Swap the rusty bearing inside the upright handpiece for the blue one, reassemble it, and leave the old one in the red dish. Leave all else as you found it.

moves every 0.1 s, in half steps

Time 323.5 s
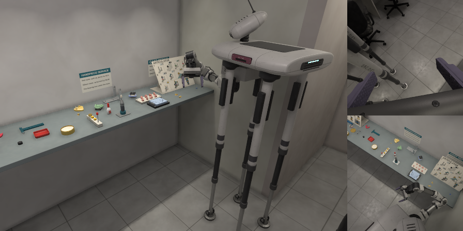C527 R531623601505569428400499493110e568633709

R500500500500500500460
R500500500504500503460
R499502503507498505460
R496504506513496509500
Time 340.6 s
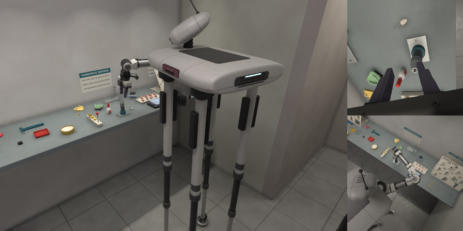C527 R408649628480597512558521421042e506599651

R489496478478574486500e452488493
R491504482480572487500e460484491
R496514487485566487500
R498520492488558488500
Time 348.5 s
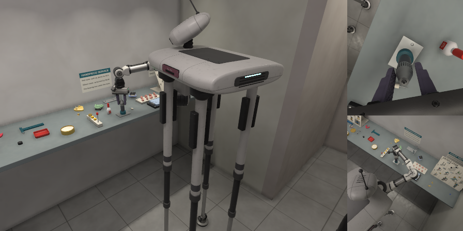C527 R406665624500600499402500519037e494600650

R502500499502606499500
R500500500500568500500
R500500500500528500500
hold
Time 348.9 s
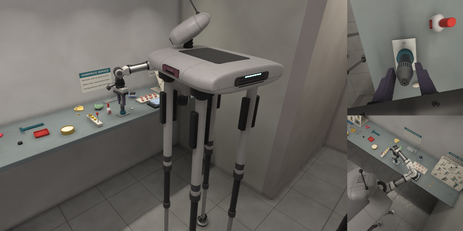C527 R407665623500600500424500565037e494599650

hold
R500500500500498500463
hold
hold
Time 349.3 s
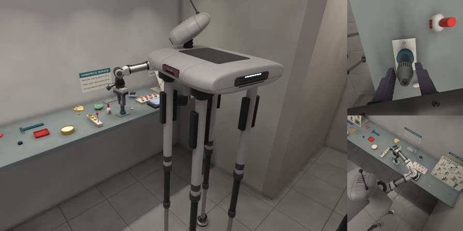C527 R407665623500600500423500564037e494599650

hold
hold
hold
R500500500500494500500
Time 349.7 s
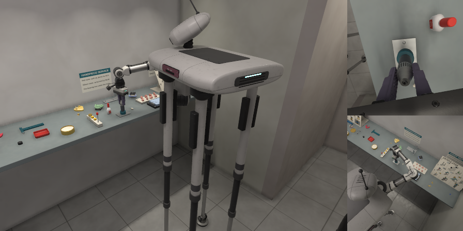C527 R407665623500600500423500564027e494599650

R500500500500454500500
R498500501500412500500e499522507
R498500501498390501500
R498500501498386501500e499526507
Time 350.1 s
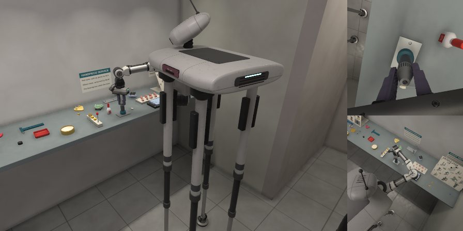C527 R407665623500600500402500517027e493603651

R498500501498386501500
R498498501499386503500e498524505
R498498501499386503500
R498498501498386501500e498524505
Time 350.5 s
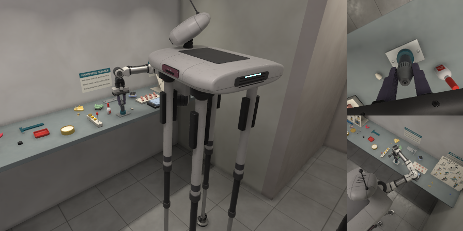C527 R407665623500600500420500439027e493609652

R498498501498386501500
R498498501499386503500e502518504
R498498501499386503500
R498498501498386501500
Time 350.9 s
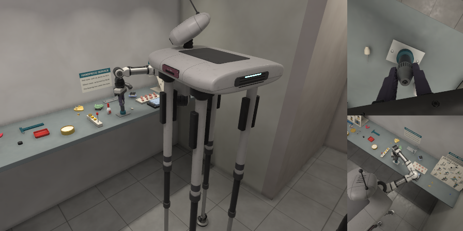C527 R407665623500600500491500400027e492613653

R498498501498386501500e499518503
R498498501498386501500
R498498501498386501500e499518503
R498498501498386501500
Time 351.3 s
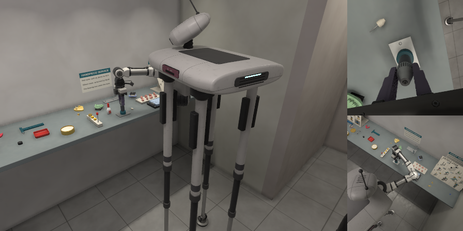C527 R407665623500600501567500426027e492617653

R498498501498386501500e501512502
R498498501498386501500
R498498501498386501500e498514501
R498498501498386501500
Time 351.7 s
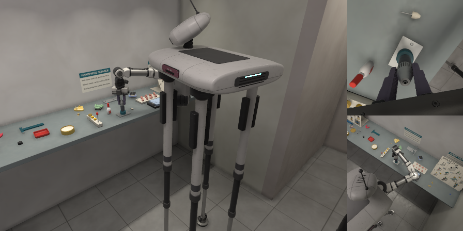C527 R407665623500600500600500499027e492620654

R498498501498386501500e498512501
R498498501498386501500
R498498501500386500500e497504499
R498498501498386501500e504478498
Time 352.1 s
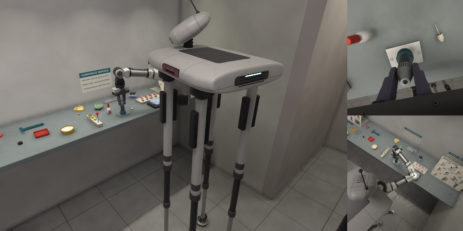C527 R407665623500600500575500566027e491623654

R498498501498386501500e506474499
R498498501498394501500
R498498501499432503500
hold
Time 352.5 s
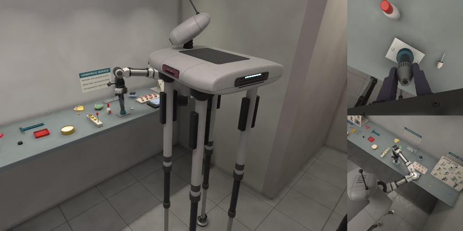C527 R407665623500600500505500600027e491621654

hold
R498498501500500500500
hold
R498498501498502501510
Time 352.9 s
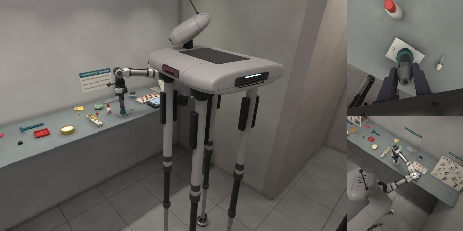C527 R407665623500600500503500600027e491621654

R498498501500502500509
hold
hold
R500500500498508501500
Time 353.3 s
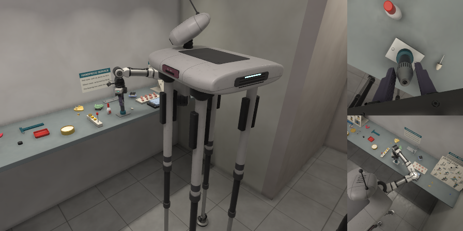C527 R407665623500600500504500600036e491621654

R500500500498546501500e504490500
R500500500500588500500
R500500500502610499500e502484499
R500500500502614499500
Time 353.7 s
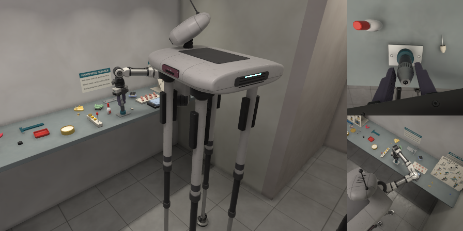C527 R407665623500600500562500579036e492619654

R500500500500614500500e504480498
R502502499500614500500
R502500499500614500500e504482498
R500500500499614498500
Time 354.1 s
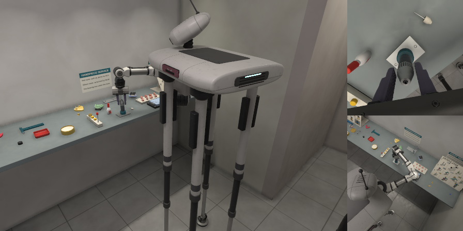C527 R407665623500600500600500508036e493615653

R500500500499614498500e503476496
R500500500502614499500
R501498502502614499500
R500500500500614500500e500478496
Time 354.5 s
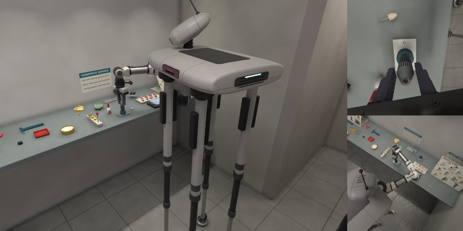C527 R407665623500600500573500432036e493611653

R500502500500614500500
R500500500499614498500e502474495
R500500500499614498500
R500500500502614499500e499476494
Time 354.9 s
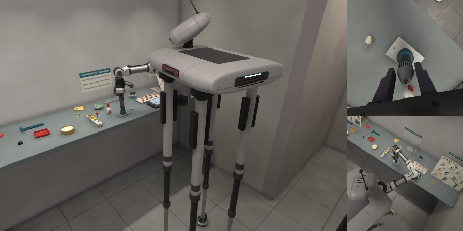C527 R407665623500600500499500400036e493606652

R500500500502614499500e501472493
R500498500500614500500
R500500500500614500500e502470490
R502502499500614500500e500486496
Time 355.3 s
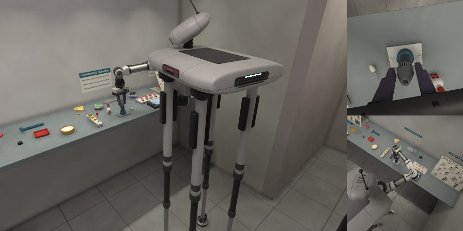C527 R407665623500600500426500433036e494600650

R500500500502612499500e500500500
R500500500500614500500
R500500500500614500500e500500500
R500498500500614500500e498504501
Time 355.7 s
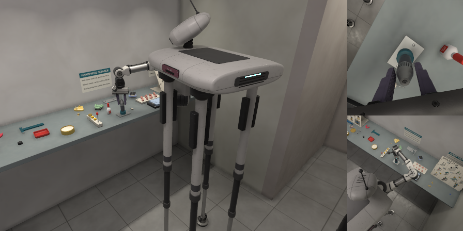C527 R407665623500600500400500509036e494600650

R500500500499614498500
R500502500499606498500
R500500500502568499500
Re500486496
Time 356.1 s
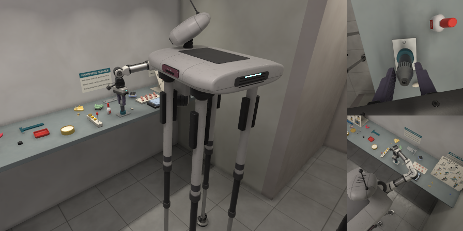C527 R407665623500600500423500564036e494598649

R500500500500504500500
R500500500
R500500500500500500464
hold
hold
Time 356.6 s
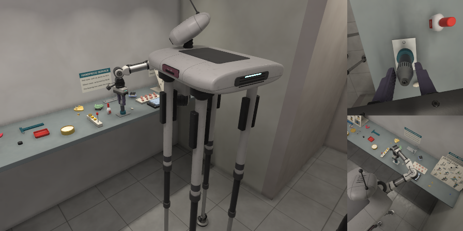C527 R407665623500600500424500565036e494597649

hold
hold
hold
R500500500500492500500
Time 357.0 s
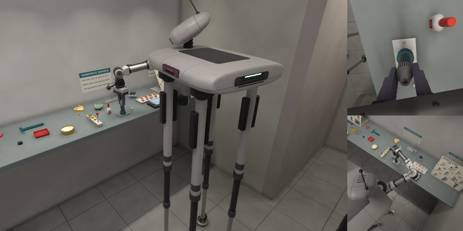C527 R407665623500600500423500564027e494597649

R500500500500454500500
R500500500498412501500e502524508
R498500501498392501500
R498500501498388501500e500528509
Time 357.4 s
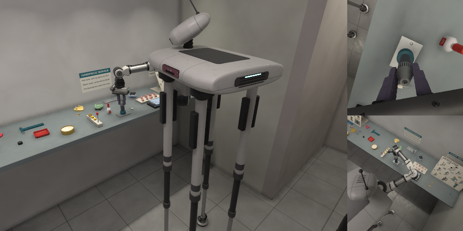C527 R407665623500600500400500508027e493602650

R498500501498386501500
R498500501498386501500e499526507
R498500501499386503500
R498498501499386503500e498526505
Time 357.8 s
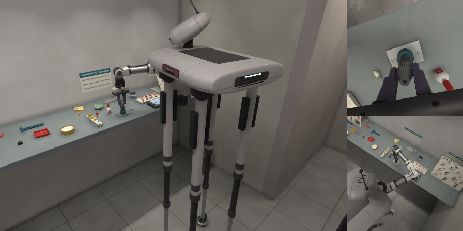C527 R407665623500600500427500432027e493607652

R498498501498386501500
R498498501498386501500e500520504
R498498501498386501500
R498498501498386501500e499516503
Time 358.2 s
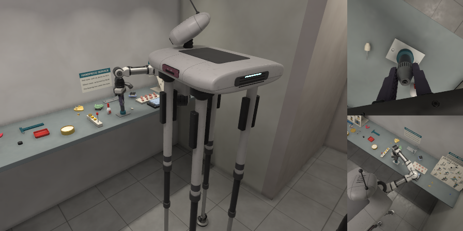C527 R407665623501600500501500400027e492612653

R498498501498386501500
R498498501498386501500e499518503
R498498501498388501500
R498498501496388502500e499520503
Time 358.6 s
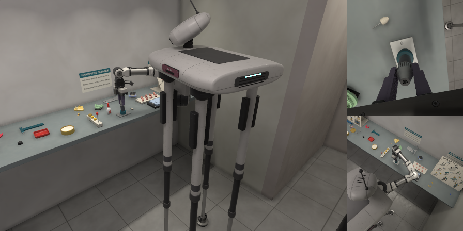C527 R407665623500600501574500432027e492616653

R498498501496386502500
R498498501498386501500e498514501
R498498501500386500500
R498498501498386501500e498512501
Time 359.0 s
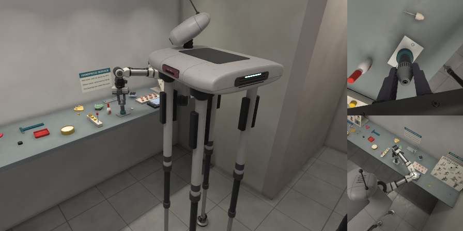C527 R407665623500600500600500508027e492620654

R498498501498386501500
R498498501498386501500e498512501
R498498501498386501500
R498498501499386503500e500506500
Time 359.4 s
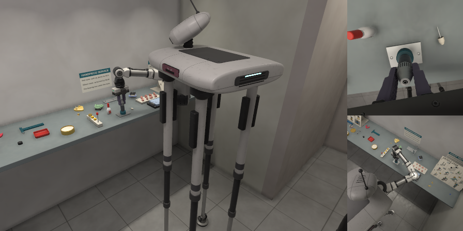C527 R407665623501600500561500579027e491623654

R498498501499386503500e504488500
R498498501498394501500e506472499
R498498501498432501500
hold
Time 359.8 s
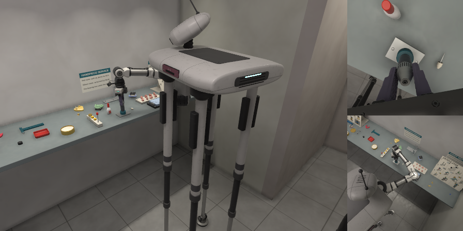C527 R407665623500600500507500600027e491620654

hold
hold
R500500500500500500500
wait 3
R500500500500500500510
R500500500500500500509
hold
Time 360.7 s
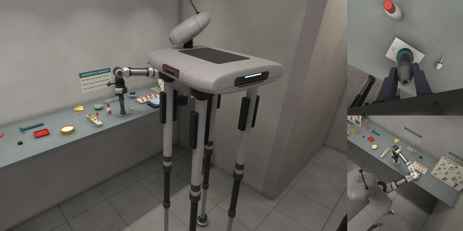C527 R407665623500600500504500600034e491620654

hold
R500500500500518500500
R498500501500560500500
R498498501500596500500e502488499
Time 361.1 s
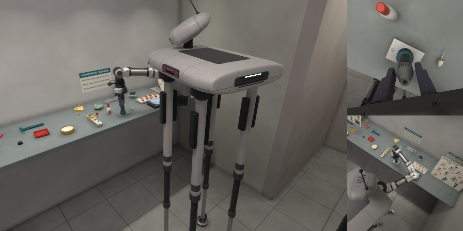C527 R407665623500600500523500597036e491620654

R500498500500612500500
R500500500500614500500e506480499
R500502500500614500500
R501500502502614499500e504480498
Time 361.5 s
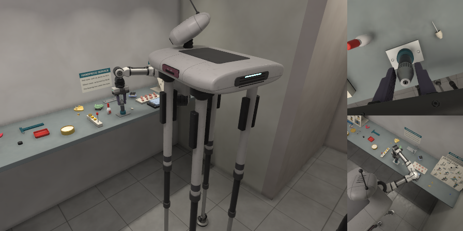C527 R407665623500600500586500550036e492616653

R500500500502614499500
R500500500500614500500e503478496
R500500500500614500500
R500500500500614500500e503478496
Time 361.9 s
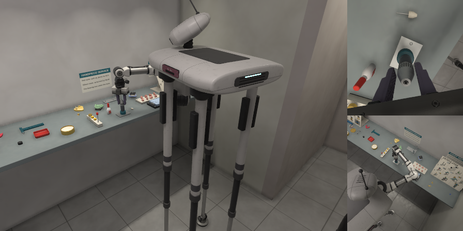C527 R407665623500600500595500470036e493612653

R500500500499614498500
R500500500499614498500e502474495
R500500500500614500500
R500500500502614499500e504472494
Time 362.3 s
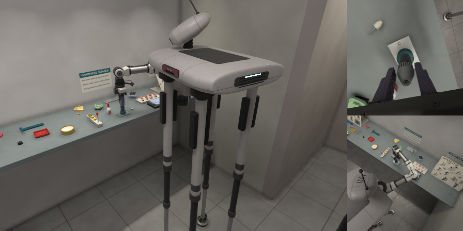C527 R407665623500600500543500410036e493607652

R502500499501612497500
R500500500500612500500e500468491
R500500500500614500500
R500500500500614500500
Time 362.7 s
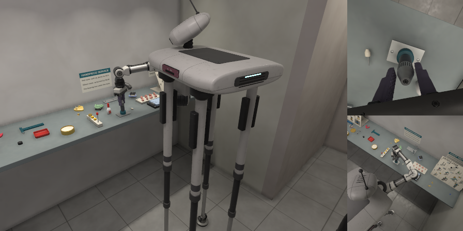C527 R407665623500600500463500407036e494601650

R500500500500614500500e499496498
R500500500502614499500
R500500500501614497500
R499500498500614500500e498506501
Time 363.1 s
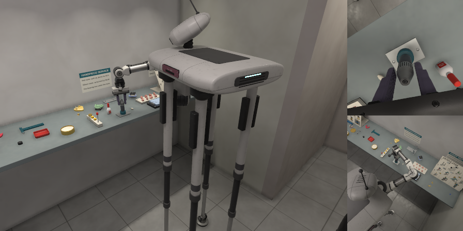C527 R407665623500600500407500464036e493599650

R500500500500614500500
R501500502500614500500
R500498500502614499500
R502500499502596499500
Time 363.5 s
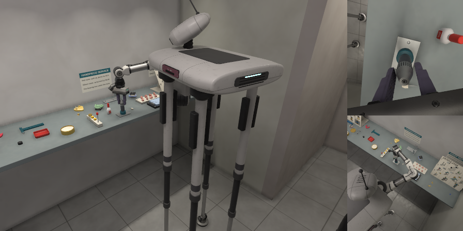C527 R407665624500600500411500545036e494598649

R500500500500554500500
hold
R500500500
Re499494498
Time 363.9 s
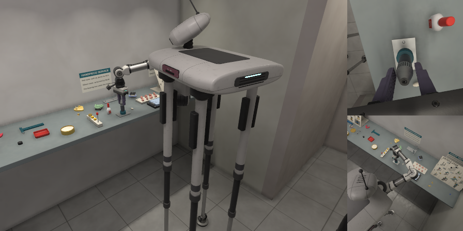C527 R407665623500600500424500565036e494596649

hold
hold
R500500500500500500464
hold
R500500500
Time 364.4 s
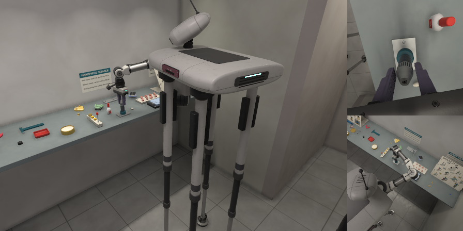C527 R407665623500600500424500565036e494596648

hold
hold
hold
R500500500500484500500
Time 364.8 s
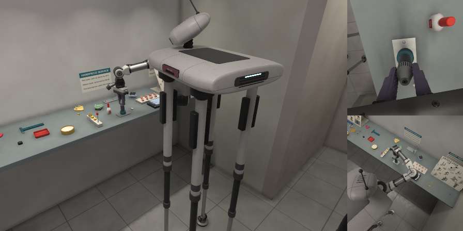C527 R407665623500600500424500565026e494596648

R500500500500442500500
R500500500498404501500e500526509
R500500500498388501500
R500500500498388501500e500528509
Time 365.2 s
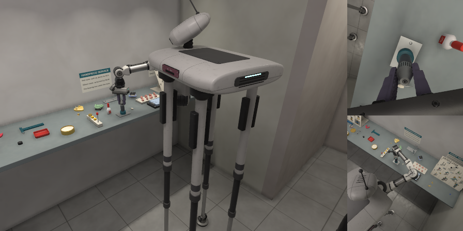C527 R407665623500600500401500512026e494600650

R500498500498388501500
R500498500498386501500e497530508
R500498500498386501500
R500498500498388501500e498524505
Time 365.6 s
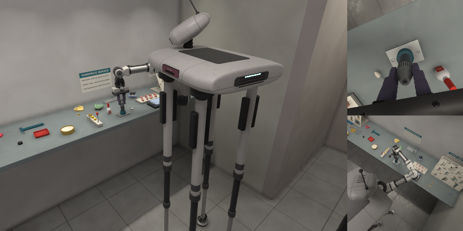C527 R407665623500600500423500436026e493607652

R500498500498388501500
R500498500498388501500e500520504
R500496500498386501500
R500496500498386501500e500522504
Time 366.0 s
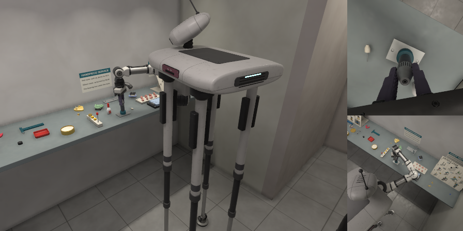C527 R407665623500600500494500400026e493611653

R501496502498388501500
R501496502498388501500e499518503
R501496502498388501500
R501496502498386501500e498512501
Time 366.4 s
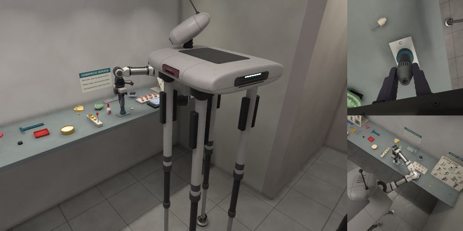C527 R407665623500600500569500428026e492616653

R499496503498386501500
R499494503498388501500e498512501
R499494503498388501500
R499494503500388500500e498510501
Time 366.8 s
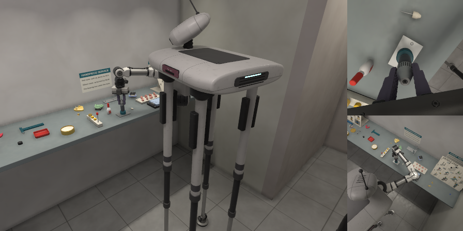C527 R407665623500600500600500501026e492619654

R499494503500388500500
R499494503498388501500e498512501
R497494504498386501500
R497494504501386502500e502486499
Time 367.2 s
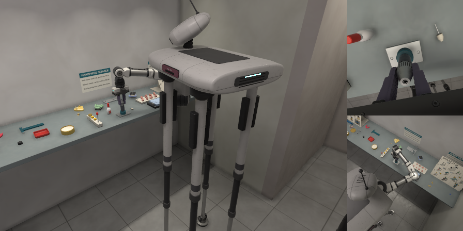C527 R407665623501600499567500574026e491622654

R497494504499388503500e506472499
R497494504499406503500
R498498501501446502500
R498500501500482500500
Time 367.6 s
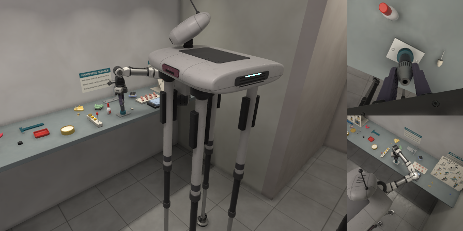C527 R407664623500600500510500600026e492620654

hold
hold
R499484503
R499466503e498474496
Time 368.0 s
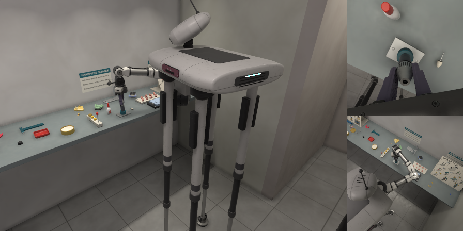C527 R407663623500600499509501600026e491620654

R498452501
R498446501500504500500
R495452509500518500500
R492466520500536500500e503454492
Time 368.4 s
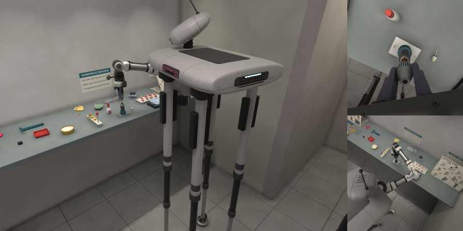C527 R406652624500600499514501599026e491614653

R481500543502552499500e505450491
R472534565502560499500e500478496
R468562571500558500500
R469576569500552500500
